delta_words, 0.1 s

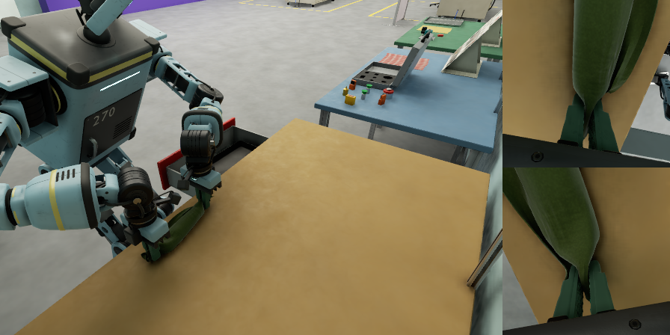R -248 619 502, 0 100 -1, 82 0 -57, 9. L -144 620 687, 0 100 0, -82 0 57, 7. Base. Camera 1438, 0 58 81, 100 1 0

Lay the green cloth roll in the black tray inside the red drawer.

R right 0 close 1 L right 0 close 2 B500500500
